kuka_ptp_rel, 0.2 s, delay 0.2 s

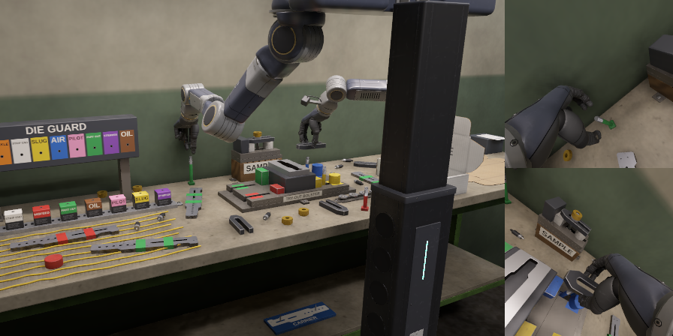R joints 49 54 -99 104 20 -72 63, 487 -127 156, 1 1 -100, 100 0 1, 34, tips 15 22 124, 24 71 126, 6 71 125, -10 42 56, -22 42 51. L joints 26 48 -37 54 29 -57 -4, 674 253 139, 1 0 -100, -99 13 -1, 51, tips 15 -14 124, 24 -80 125, 6 -80 126, -10 -41 66, -22 -39 59. Torso joints 746. Base. Camera -849 816 518, 85 -45 -27, -47 -88 1

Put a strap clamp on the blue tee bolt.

R: PTP_REL {A1 0.08, A2 -0.36, A3 -0.34, A4 -0.30, A5 -0.47, A6 0.34, A7 0.10}
R: GRIP(19.1)
L: GRIP(55.7)
